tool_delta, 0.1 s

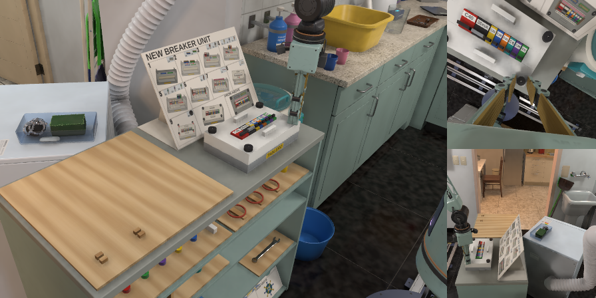R 259 583 1102, 0 100 0, 32 0 95, 33. Base. Camera 1511, 3 55 83, 100 -6 0

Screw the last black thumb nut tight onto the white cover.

R500499500500500499480 B500500500
